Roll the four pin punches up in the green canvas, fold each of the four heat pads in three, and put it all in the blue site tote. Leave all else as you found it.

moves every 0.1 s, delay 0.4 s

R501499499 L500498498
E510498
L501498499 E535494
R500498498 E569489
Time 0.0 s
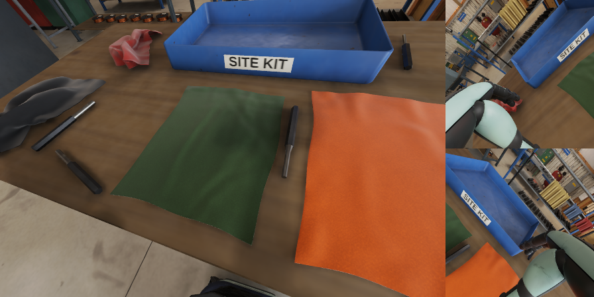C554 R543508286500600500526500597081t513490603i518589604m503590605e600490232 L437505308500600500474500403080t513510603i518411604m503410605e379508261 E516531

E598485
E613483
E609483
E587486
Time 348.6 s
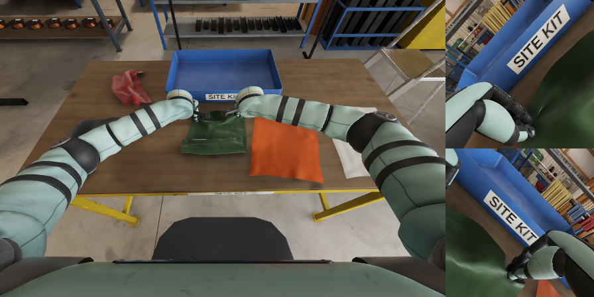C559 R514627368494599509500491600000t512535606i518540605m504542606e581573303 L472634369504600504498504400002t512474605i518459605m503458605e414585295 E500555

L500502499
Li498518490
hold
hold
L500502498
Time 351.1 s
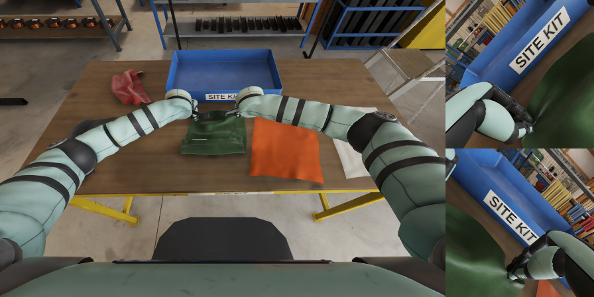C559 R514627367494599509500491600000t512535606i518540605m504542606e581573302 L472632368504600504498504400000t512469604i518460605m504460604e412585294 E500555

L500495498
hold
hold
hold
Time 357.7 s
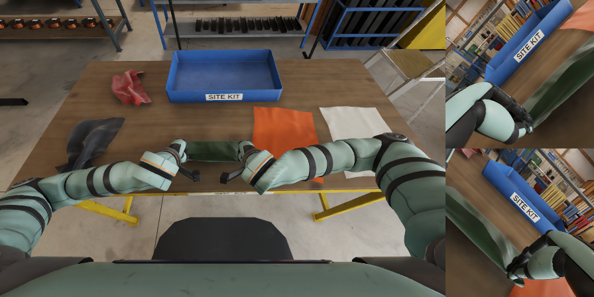C559 R514620312494599511500489599000t512535606i518540605m504542607e591581294 L469621315503599514501514401000t512469604i518460605m504460604e395594274 E500555

R500510496498500500500 L500508496499500500500e499500500
R500508497498500500500 L500507497499500500500e499499501
R501505498 L500505499499500500500e500499500
R501503499 L500504499e500499500
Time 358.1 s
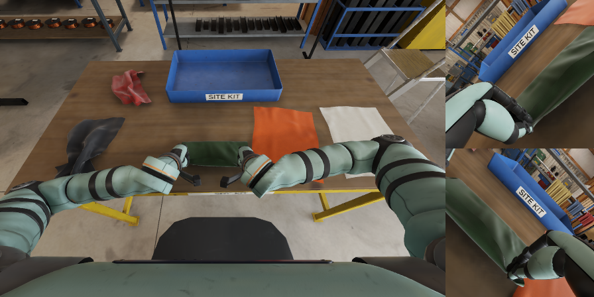C559 R514625310495600507500493600000t512535606i518540605m504542607e591582294 L469626313503599511500511401000t512469604i518460605m504460604e394595272 E500555

hold
hold
hold
R500498498499500500500t504531485i497483491m500489494 L500498498t504474488i498516492m500506497
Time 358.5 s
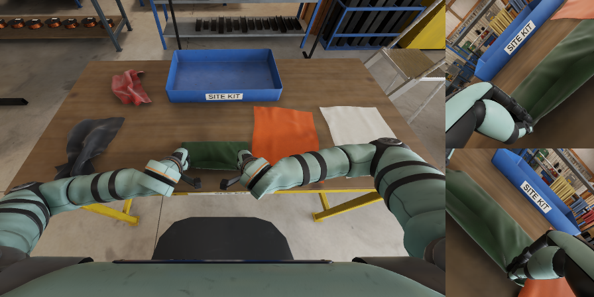C559 R514629309495600504500496600000t512535606i518540605m504542607e591583293 L469629312503600509500509400000t512469604i518460605m504460604e394595272 E500555

Rt502513494i499498498m500500497 Lt502488495i499502498m500496500
R501497498499499500500t500490500i500514502m499511500 L500497498t501506500i500487501m500489500
R501497498t501483499i500517501m498515500 L500497498t500513501i500486500m500484501
R501497498499500500500t502479499i499518499m499513500 L500497497t500516501i500481500m501485501
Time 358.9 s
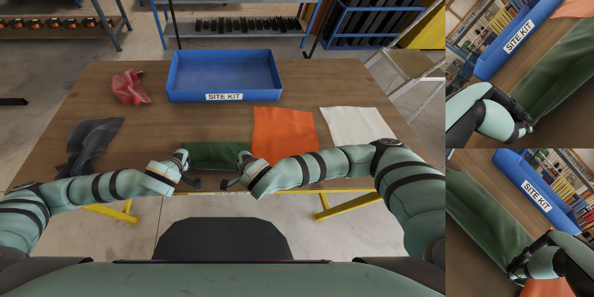C559 R514630309495600504500496600000t512535606i518540605m504542607e591583293 L469630312503600509500509400000t512469604i518460605m504460604e394594272 E500555

R500497498t501487499i499511499m499510499 Lt500511501i500488500m500489501
R500497498499500501500i500505499 L501497498t500504500i500494500
R500498498498500501500t500499500 L501497498
R500498498i500499500
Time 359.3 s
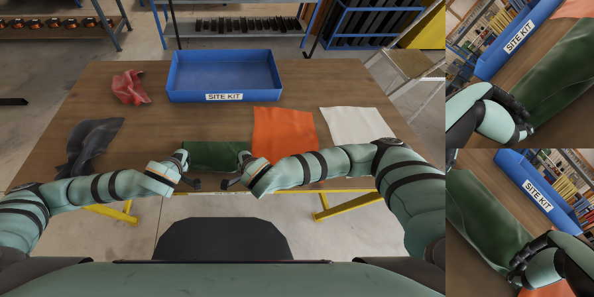C559 R514630309495600502499498600013t512528605i518553606m504553606e591583293 L469630312503600509500509400013t513474604i518449605m503448604e394595272 E500555

L500498498
hold
hold
hold
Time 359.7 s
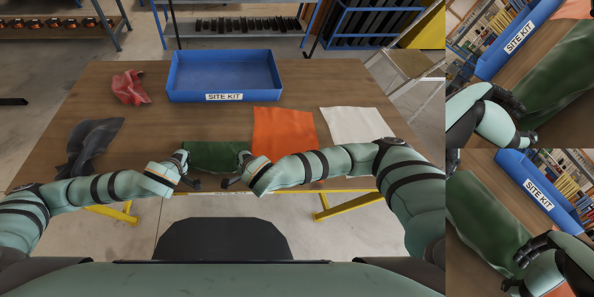C559 R514629308494600500499500600029t513519604i518560605m503560605e591583293 L469629311503600509500509400028t513481604i518440605m503440605e394595272 E500555

R501494499 L500494500499500500500
R501489499499500499500 L500489500497500500500
R500486500 L501486499497500500500
R499484501499500500500 L501485500497500500500
R499486503 L500486501497500500500
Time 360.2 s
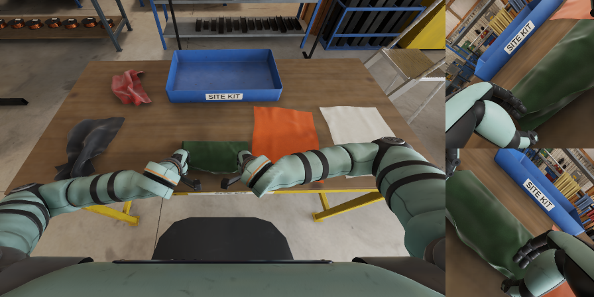C559 R514629308494600500499500600028t513519604i518559605m503560605e591583293 L469629311503600509500509400028t513481604i518440605m503440605e394595271 E500555

R500489505 L500489502497500500500
R500491509 L500491506498500499500
R500492513501501500500 L500492510498500499500
R499494514501501501500 L500494511499500499500
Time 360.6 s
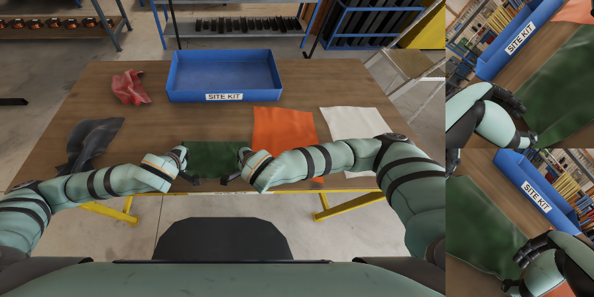C559 R514624308495600498499502600028t513519604i518559605m503560605e591580295 L469624311503600504500504400028t513481604i518440605m503440605e395594273 E500555

R499496513501500501500 L501496511500500498500
R500497510 L501497508
R500498507501500501500e502495501 L500498505500500499500
R500498504 L500498502
